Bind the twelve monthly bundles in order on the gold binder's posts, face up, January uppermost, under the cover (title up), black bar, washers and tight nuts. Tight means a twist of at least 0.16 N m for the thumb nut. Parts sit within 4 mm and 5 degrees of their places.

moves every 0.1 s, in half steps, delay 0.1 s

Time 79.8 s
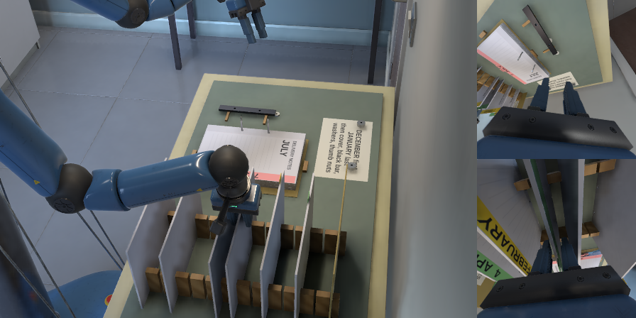C543 R487763482505596527402500520021e405720469 L500749640529588464578500563030e418705614

hold
hold
hold
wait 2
R500478502
R501454508
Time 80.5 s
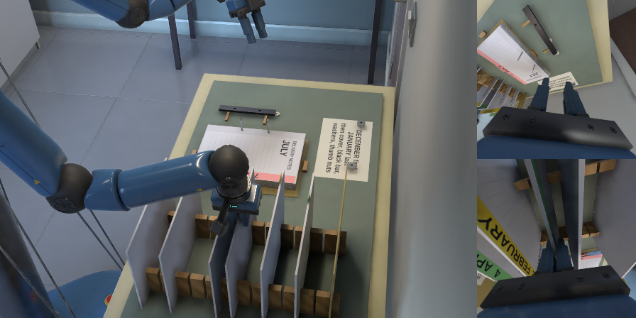C543 R487763482505596527402500520008e405720469 L500749640529588464578500563030e418705614

R505432521506500497500
R505420535517500496500
R507412549523500497500
R514410562525502497500
R525418566525510497500
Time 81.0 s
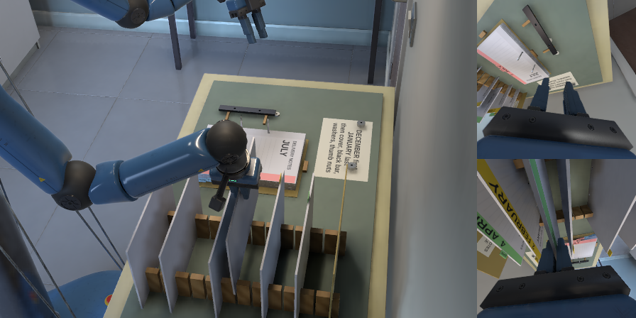C543 R489745490508593537402500520008e409718470 L500749640529588464578500563030e418705614

R535424567526518500500
R545432569524526503500
R551440568522530505500
R551448570519532507500
R549454571517534508500
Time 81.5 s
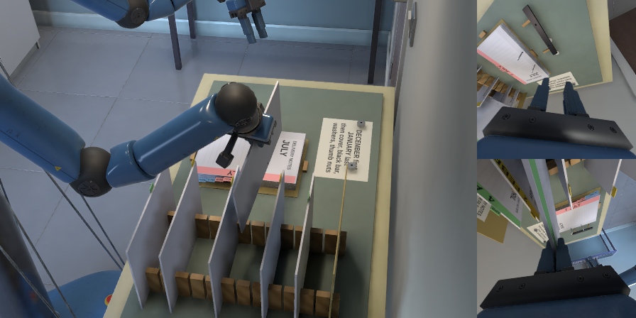C543 R499725509516582554408493538008e418712473 L500749640529588464578500563030e418705614

R545462573515534508500
R536470576513534510500
R526478578513534512500
R516486579512534514500
R503494581512532514500
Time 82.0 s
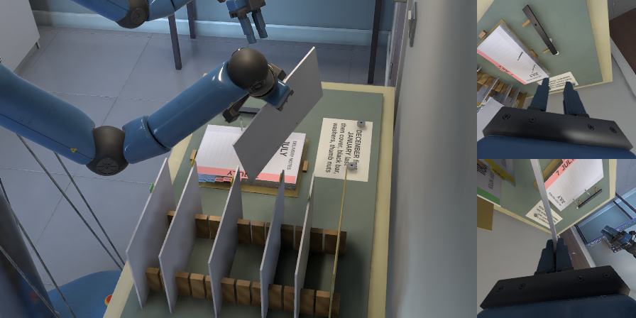C543 R511716532527576559428476565008e425706484 L500749640529588464578500563030e418705614

R493500582512532516500
R485508579512532516500
R479512578512532516500
R473518577512532518500
R468524574512532518500
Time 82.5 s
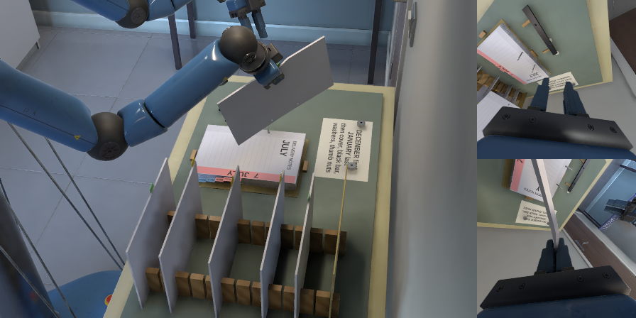C543 R509717552533575558453460579008e421707492 L500749640529588464578500563030e418705614

R467528568514530518500
R465532564514530518500
R466538560514530518500
R466542554516530518500
R469544546518528517500
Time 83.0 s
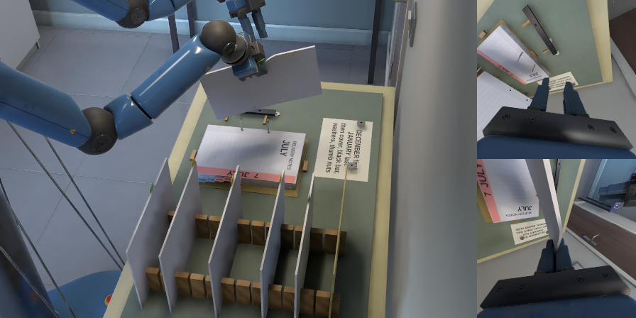C543 R499728572538574556489444582008e412711500 L500749640529588464578500563030e418705614

R472548541518528517500
R479550534520524515500
R486552526523520511500
R494554517522512505500
R499552510518504500500
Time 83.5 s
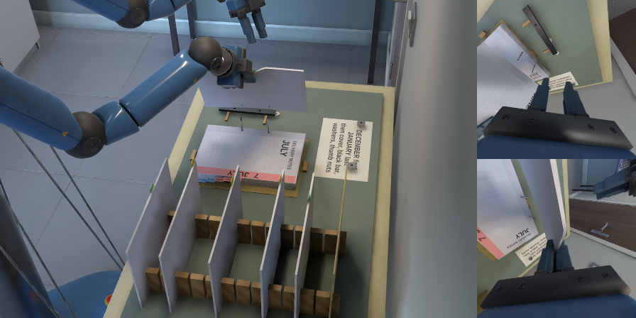C543 R494740582541570559513431572008e407714501 L500749640529588464578500563030e418705614

R500540500512500498500
R497528490506498499500
R494522473
R490520458498500500500
R488522452494500501500
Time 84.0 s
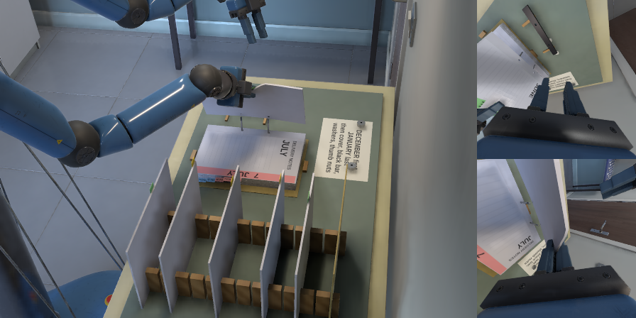C543 R494751580541564565514425565008e403717497 L500749640529588464578500563030e418705614

R490524456492500501500
R493524465492500501500
R494522471492500501500
R496512483
hold
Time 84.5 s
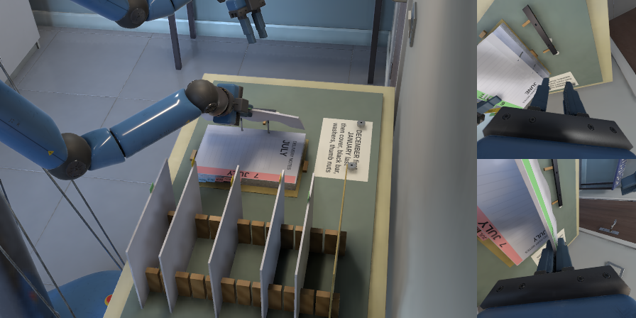C543 R491759569541569560515430570008e399720492 L500749640529588464578500563030e418705614

R500498500
hold
R498500498
R496514487494500501500
R493532475490500503500
R494546471485500504500
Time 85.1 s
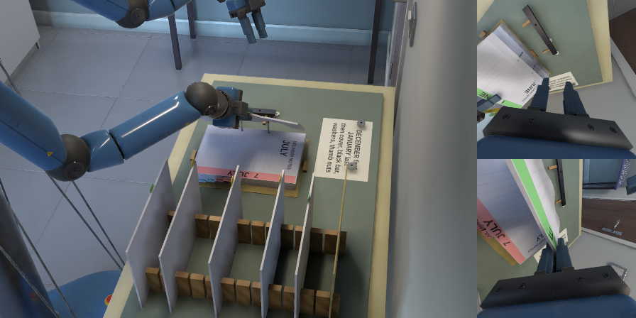C543 R491760568541570558515432572008e399720491 L500749640529588464578500563030e418705614

R494558473481502504500
R497568479481502504500
R498574488479500503500
R499566494481500504500
R500556500485500504500
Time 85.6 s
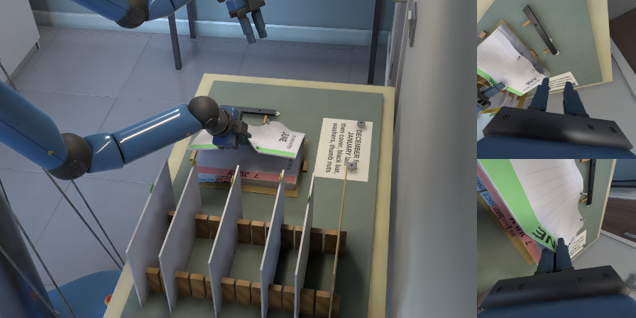C543 R489777562538580546517445582008e400720493 L500749640529588464578500563030e418705614

R500542500490500503500
R500526500494500501528
R500512502
hold
hold
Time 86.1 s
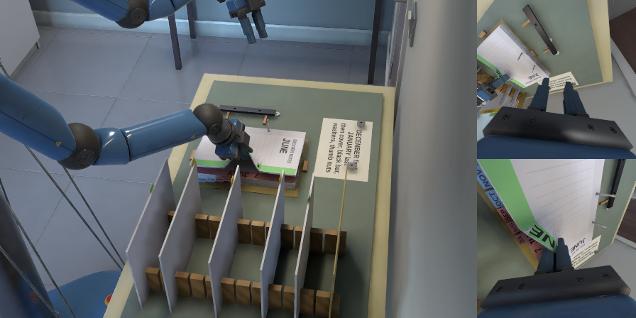C543 R490787562536585539518453586008e404717496 L500749639529588464578500563030e418705614

hold
hold
hold
hold
hold
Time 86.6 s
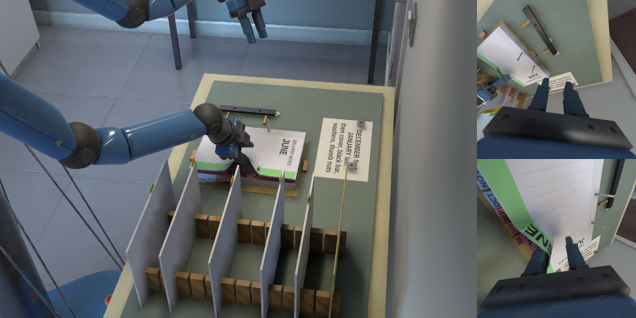C543 R490787562536585539518453586036e404717496 L500749640529588464578500563030e418705614

hold
hold
R495506479488500502513
R491512460477500505500
R490504452473502506500
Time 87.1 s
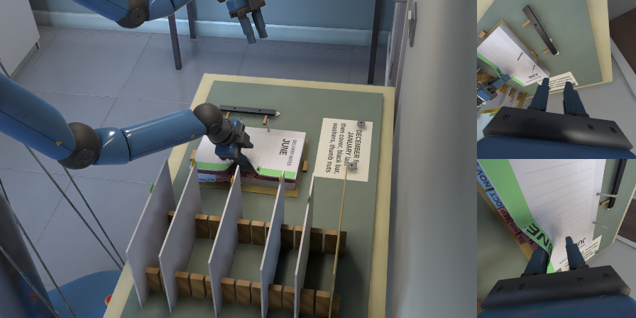C543 R489788560536586536518456588036e404717496 L500749640529588464578500563030e418705614

R489490450473502506500
R488470452473500504500
R490452456475496503472
R492440467480486499500
R492434473482474498500
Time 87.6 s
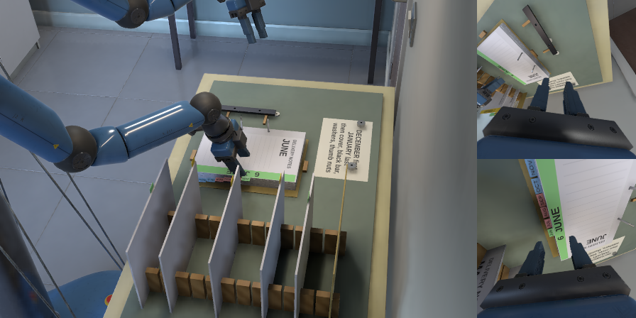C543 R486781547532594513518481596049e401719495 L500749640529588464578500563030e418705614

R491428477486466496500
R491426479491462495500
R487428474493462493500
R486430472495464491500
R482434471497464494500
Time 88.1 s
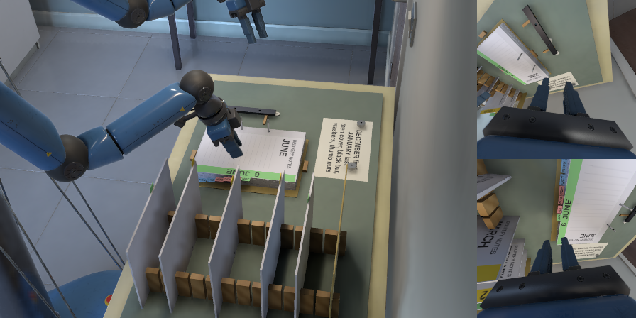C543 R483762540533593514485491598021e397722490 L500749640529588464578500563030e418705614

R478438467499462494500
R471446462499462494500
R465452457499462494500
R460460452499462494500
R453468447499464494500
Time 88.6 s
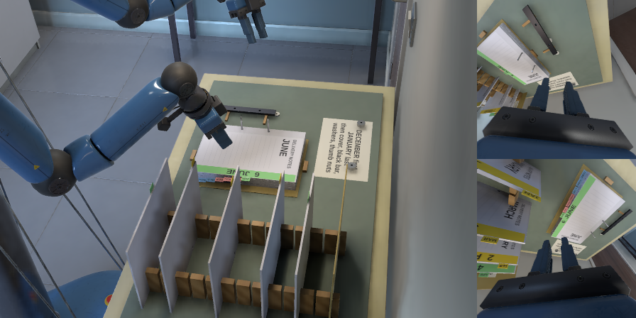C543 R477747531532592523454494588021e392725484 L500749640529588464578500563030e418705614

R445476442501464494500
R442484440501464494500
R436492439499462492500
R431496440497462492500
R431500442497464494500
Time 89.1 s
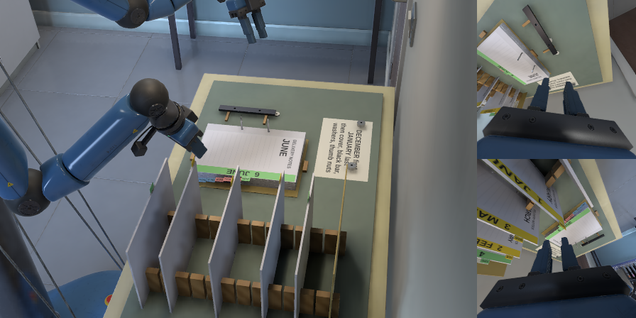C543 R462741515528590534425498567021e379729474 L500749640529588464578500563030e418705614

R433506446497464494500
R436510453495464493500
R439512457495464493500
R448514467493464493500
R461518475493468495500
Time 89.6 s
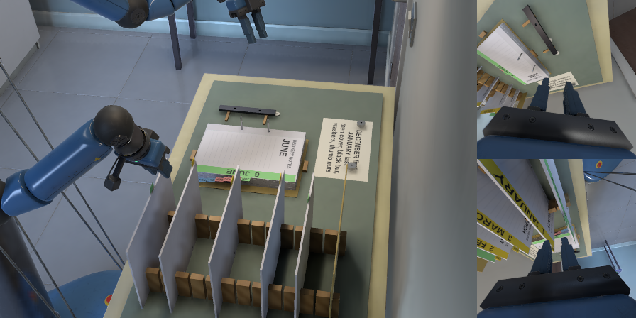C543 R443743501522589540407506537021e361730470 L500749640529588464578500563030e418705614

R478522485492480497500
R491524491492494501500
R499516496
R500506498
hold
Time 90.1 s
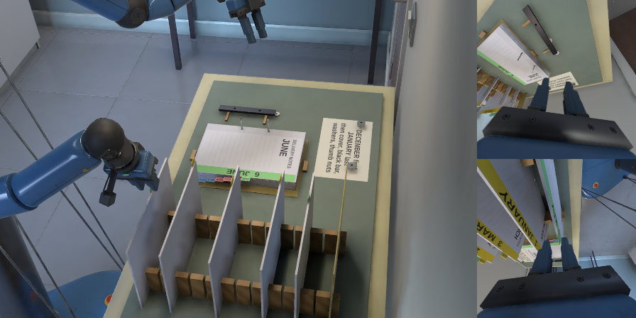C543 R438748497518591538403510522021e356729470 L500749640529588464578500563030e418705614

hold
R499518496496500499500
R497540490490500501500
R496556485485500504500
R498560486485500504500
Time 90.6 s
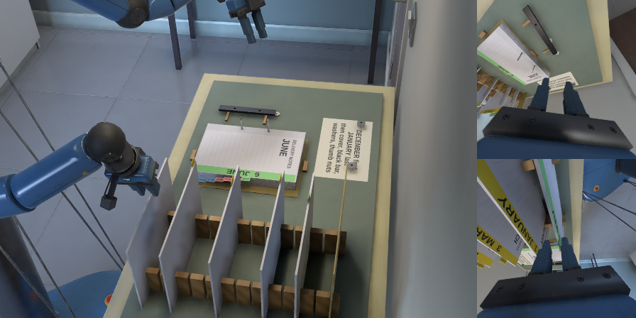C543 R437752496517592534403510521021e354729469 L500749640529588464578500563030e418705614

R498548488488500502500
R497530492492500501500
R499514496
R498504498498500500500
hold
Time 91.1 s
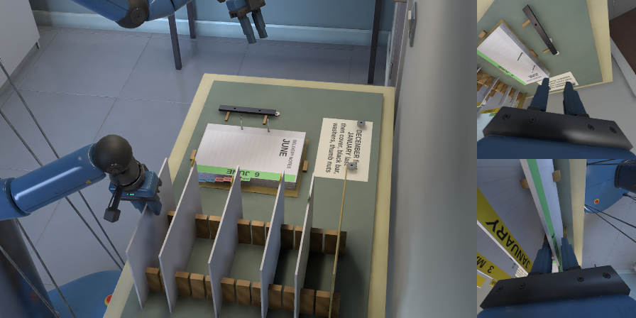C543 R437763493515596525403510520021e352729469 L500749640529588464578500563030e418705614

R500498500500500500478
hold
hold
hold
hold
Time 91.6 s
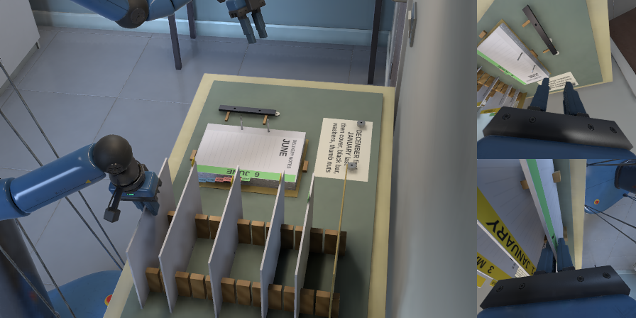C543 R437763493515596525403510520009e352729469 L500749640529588464578500563030e418705614

hold
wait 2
R499478504
R501454508
R505434521508500499500
R508420533517500496500
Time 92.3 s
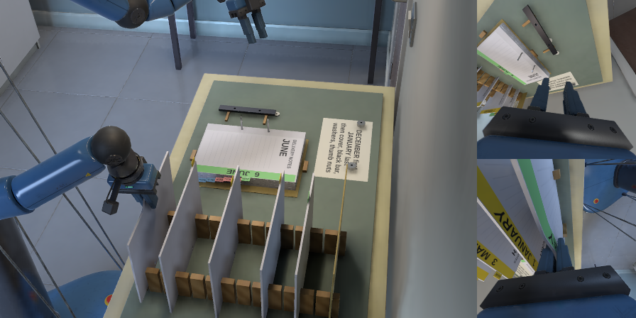C543 R437757494515595526403510520008e353729469 L500749640529588464578500563030e418705614

R509412550521500495500
R514412562525502495500
R519420567526510500500
R525428568527518506500
R531438567525524509500
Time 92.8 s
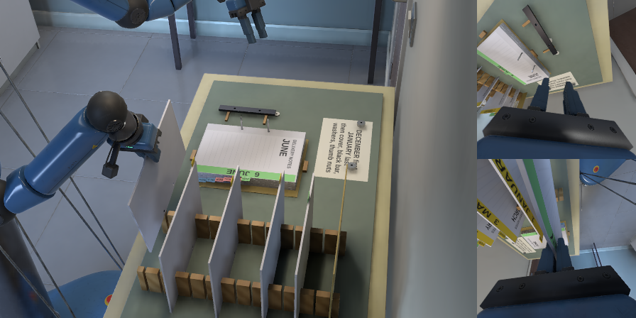C543 R441734509520587544404508528008e364730470 L500749640529588464578500563030e418705614

R536446565521528511500
R539454568518530513500
R541462568518532513500
R545470569516532514500
R547474571514532516500
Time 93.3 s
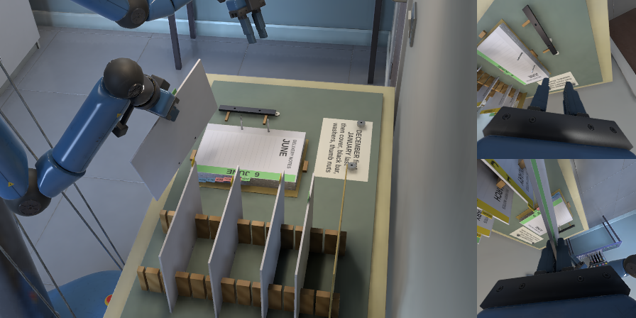C543 R452722528524581554416490553008e380728476 L500749640529588464578500563030e418705614

R549480571514532516500
R551486570514532514500
R551494570514532514500
R551500570512532516500
R549504567512534516500
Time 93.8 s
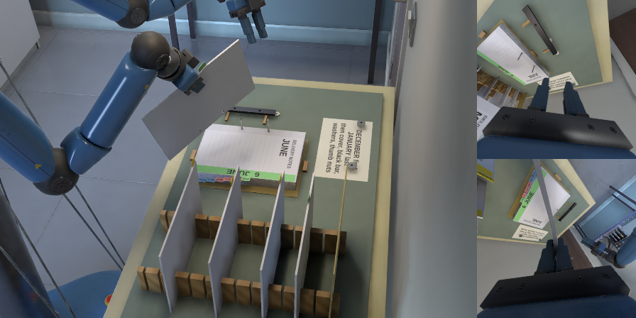C543 R466718548529578556438470573008e394724485 L500749640529588464578500563030e418705614

R550508565514534516500
R550516561514532516500
R548522559512532516500
R547526557514532516500
R546530551514530516500
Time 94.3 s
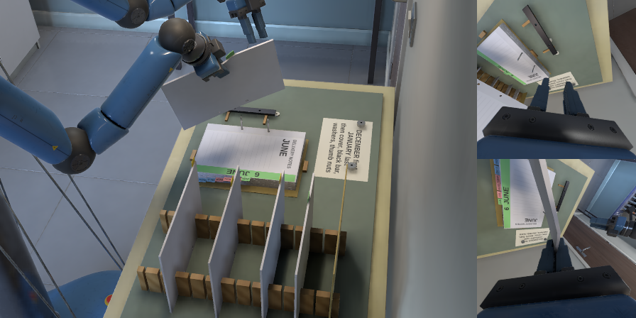C543 R479722566534576555469454583008e402718495 L500749640529588464578500563030e418705614

R542536546516530514500
R537540541516532514500
R534544535518530517500
R530548530520528515500
R525550526520526513500
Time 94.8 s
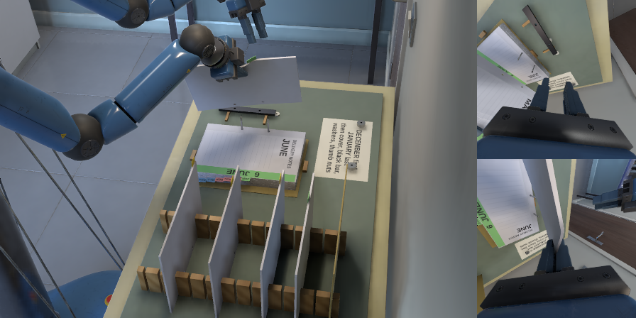C543 R490733578538573556501439579008e406714500 L500749640529588464578500563030e418705614

R520552519521522511500
R512554514522512505500
R505556507518504498500
R499546496512500498500
R496532485506500499500
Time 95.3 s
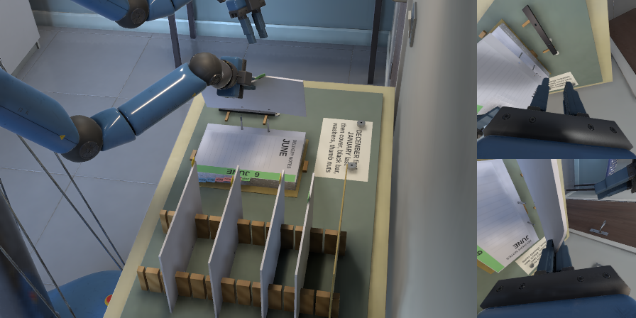C543 R494747584542565564515426566008e405715500 L500749640529588464578500563030e418705614

R494524471
R492522456498500500500
R490522452494500501500
R490524456492500501500
R491526462492500501500
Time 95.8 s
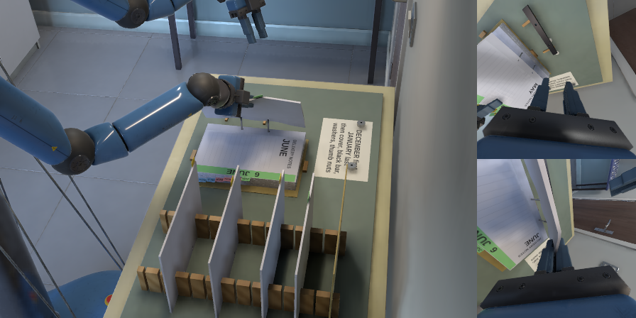C543 R492754574541566563515427567008e401719494 L500749640529588464578500563030e418705614

R494524471492500501500
R496512485
R499502496
hold
hold
R496514485494500501500
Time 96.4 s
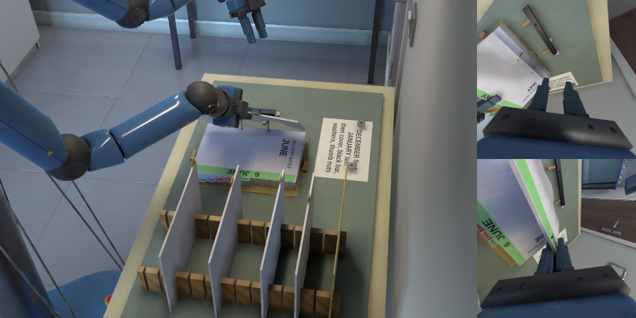C543 R491759569541569560515430570008e399720492 L500749640529588464578500563030e418705614

R494532473488500502500
R492548471486500502500
R494558473483500504500
R496580481477502505500
R497596490473502506500
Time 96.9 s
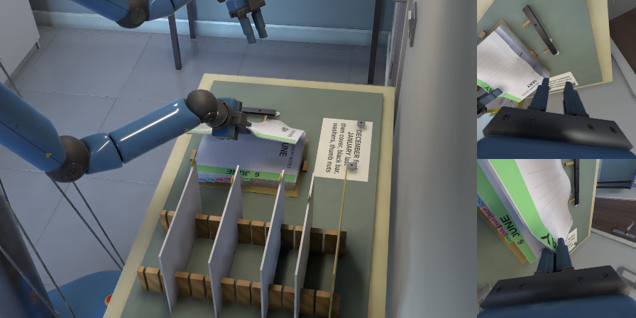C543 R490769563539576552516439577008e399721491 L500749640529588464578500563030e418705614

R499578496479500505500
R500550500486500502528
R500524502494500501500
hold
hold
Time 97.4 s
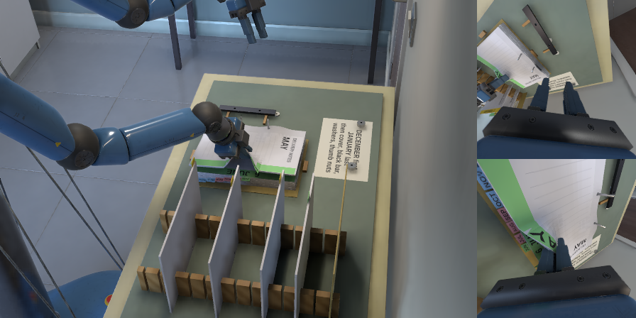C543 R489787562536585538519453587008e404717496 L500749640529588464578500563030e418705614

hold
R500498502
hold
hold
hold
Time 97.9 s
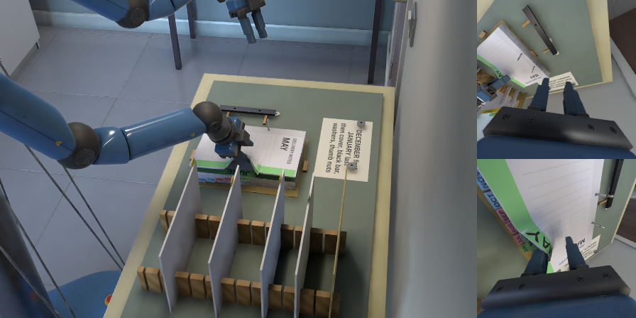C543 R489786562536585538519453586036e404717496 L500749640529588464578500563030e418705614

hold
R495506479488500502513
R492510458477500505500
R490502452473500504500
R491490450473500504500
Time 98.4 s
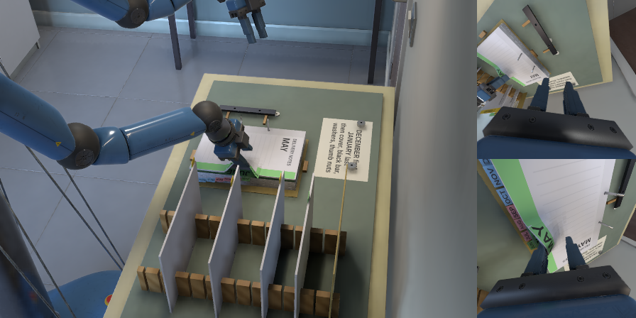C543 R489788558535588531519461590037e404717496 L500749640529588464578500563030e418705614

R488470454475500505500
R494454457477498505472
R515450466484486502500
R536452473488472498500
R556452477494464497500
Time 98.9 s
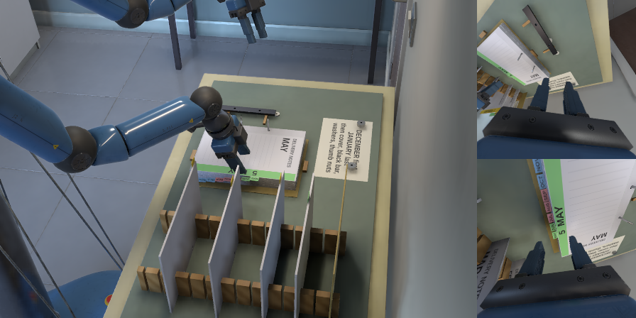C543 R489778545531594513513482598049e405717495 L500749640529588464578500563030e418705614

R566450477499462496500
R568448475499464494500
R566446473499464494500
R563444468501462492500
R560444462501462492500
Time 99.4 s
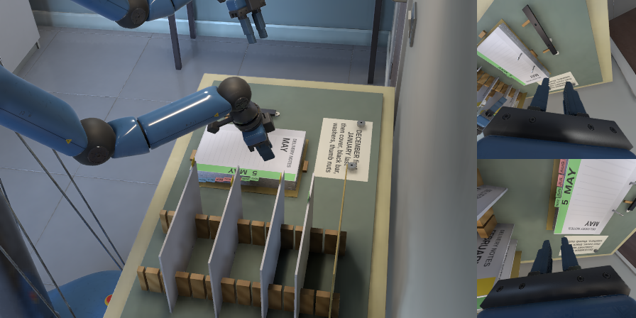C543 R507764538529593522477484596021e418710492 L500749640529588464578500563030e418705614

R554444457499464492500
R551444452499464492500
R545448448497462492500
R540450443497462492500
R531458438497462494500
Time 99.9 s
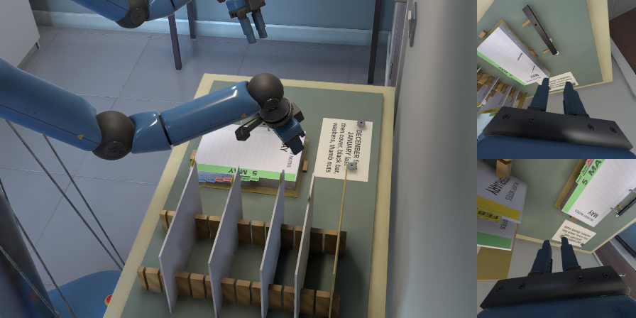C543 R521749525527591531444488582021e429701486 L500749640529588464578500563030e418705614

R526464431497462494500
R518474424497464494500
R511482417497464494500
R504492412499462494500
R498498411499462494500
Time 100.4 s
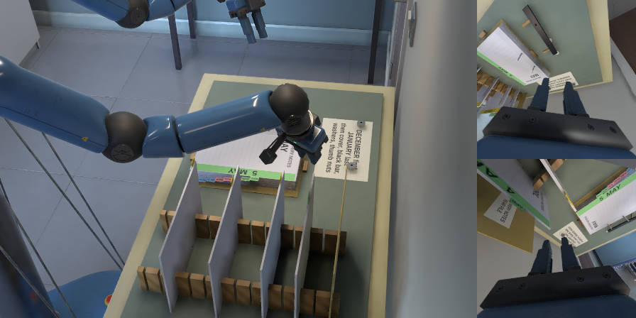C543 R526742507521591537421494560021e435697477 L500749640529588464578500563030e418705614

R490506412499462496500
R485508417499462496500
R481512429499464496500
R481518445497468495500
R486522468494480497500
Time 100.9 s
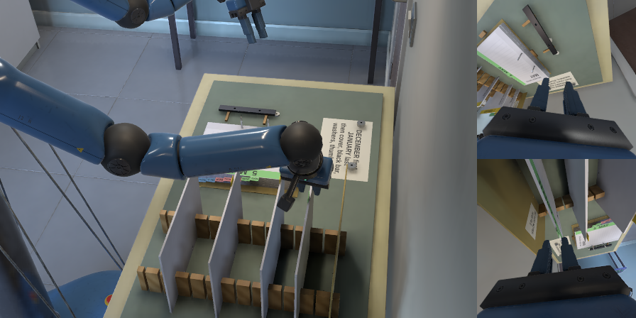C543 R524743484511590542404498529021e438693465 L500749640529588464578500563030e418705614

R494522485494494499500
R499514496496500501500
R500506500
hold
hold
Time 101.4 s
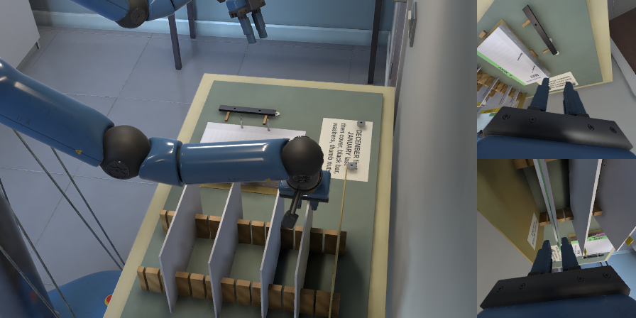C543 R522748479508591540402500520021e438693463 L500749640529588464578500563030e418705614

R499518494496500501500
R497540490490500503500
R498554488486500502500
R496558485484500502500
R496548487488500502500
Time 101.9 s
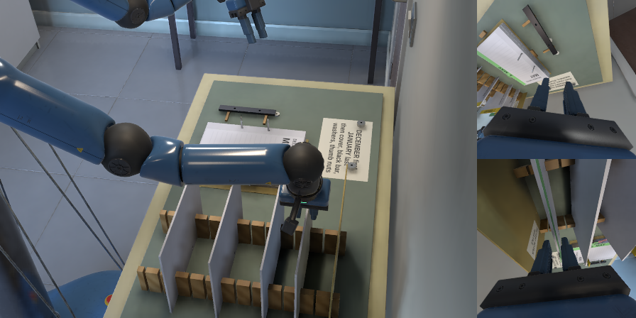C543 R522756477506594534402499520021e439692464 L500749640529588464578500563030e418705614

R497530492492500501500
R499514494
hold
R500498500
R500498500500500500478
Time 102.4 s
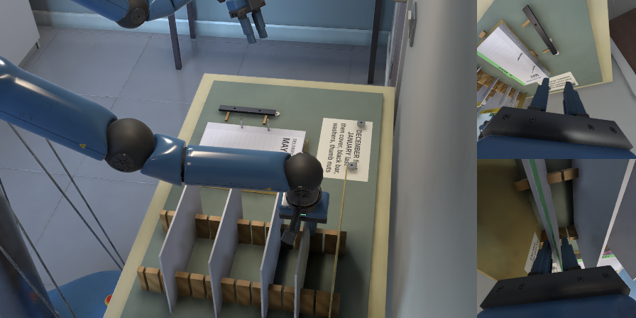C543 R521763475505596527402500520021e440690465 L500749640529588464578500563030e418705614

hold
hold
hold
hold
hold
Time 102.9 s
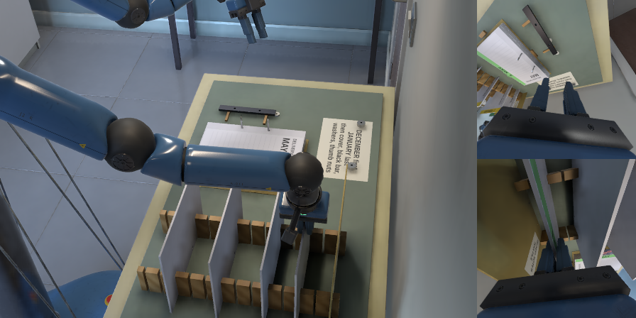C543 R521763475505596527402500520008e440690465 L500749640529588464578500563030e418705614

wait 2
R501478504
R503454508
R503432521508500499500
R505420535517500496500
R507412549521500495500
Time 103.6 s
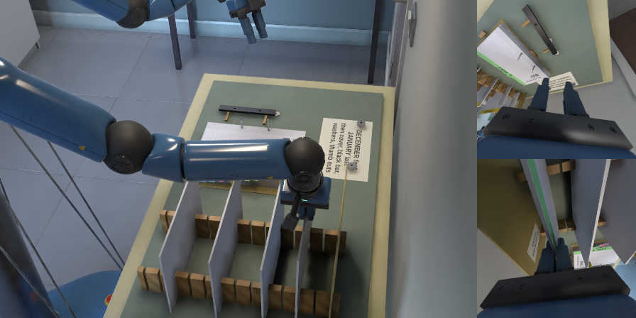C543 R522750480507594533402500520008e438692466 L500749640529588464578500563030e418705614

R511412564525502497500
R524420578528510500500
R533432587530518504500
R537444596527524506500
R539454598525528507500
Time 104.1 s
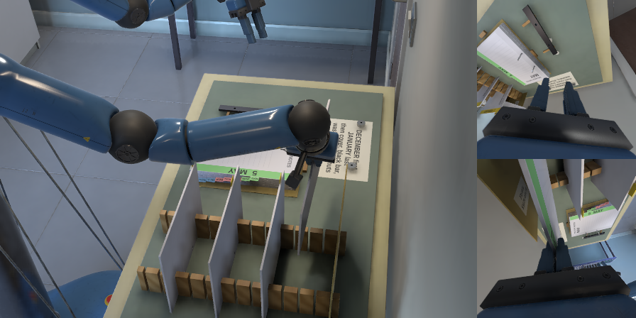C543 R528731499511584553405494529008e441688468 L500749640529588464578500563030e418705614

R537462600523530509500
R532466603521530511500
R526474606518530513500
R520480608516532512500
R508488608514532514500
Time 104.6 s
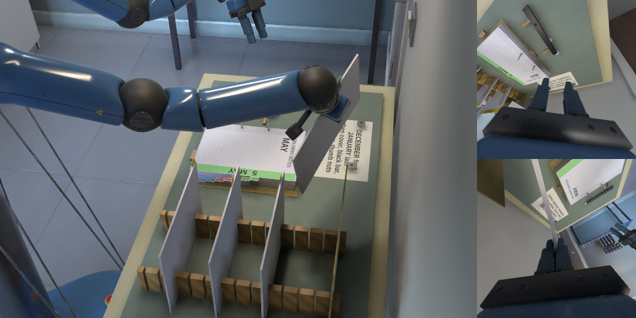C543 R538722531520574565420475554008e446678482 L500749640529588464578500563030e418705614

R496492606512532518500
R482498603510532517500
R471502597510532517500
R458508589509532519500
R446510584509532519500
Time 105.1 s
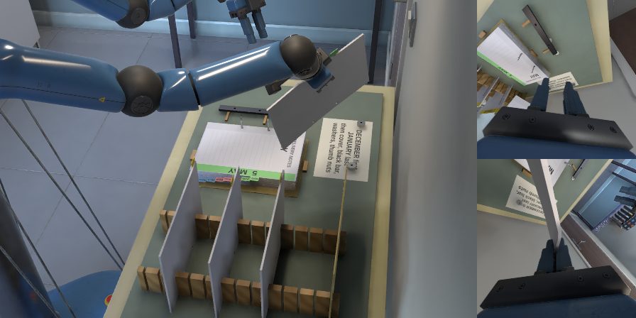C543 R532723558528572564445457572008e440684495 L500749640529588464578500563030e418705614

R435516574508532517500
R429518565508532517500
R424520554510532517500
R421522548510532517500
R422524538510532517500
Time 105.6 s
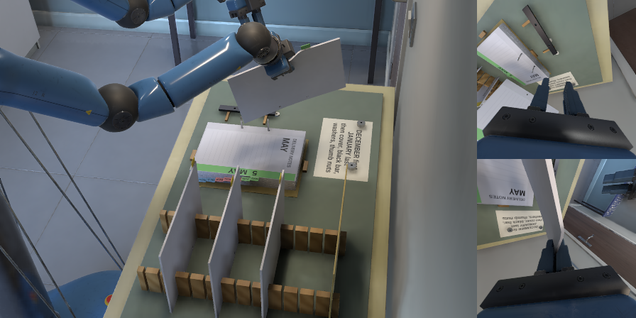C543 R515728574534572560474446580008e427697502 L500749640529588464578500563030e418705614

R426526528512532518500
R433532521514532518500
R444536515516530518500
R456540510518524515500
R468546510519518511500
